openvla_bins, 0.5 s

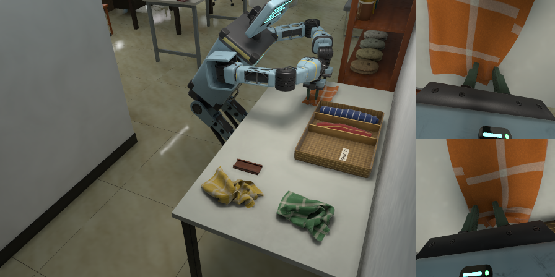R 590 -229 1927, 6 80 60, 88 24 -40, 32. L 669 -318 2036, 6 80 60, -88 -24 41, 31. Base. Camera 1825, -7 -80 -60

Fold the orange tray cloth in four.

126 127 128 128 128 128 44 126 128 129 128 128 127 48 128 128 128
